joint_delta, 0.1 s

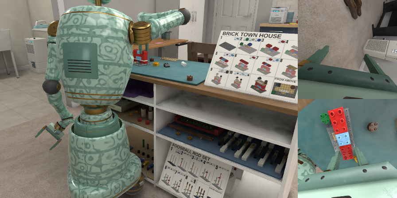R joints 126 42 -101 119 134 -103 55, 474 -162 883, 1 -1 -100, 79 -62 1, 43. L joints -15 0 3 63 114 81 17, 18 392 362, -43 63 -64, -4 70 72, 110. Torso joints 161. Base. Camera -1089 -561 1148, 91 21 -36, 22 -97 -1

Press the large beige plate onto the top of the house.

R508499501497511495500500 L500500500499500500500500 B500500500
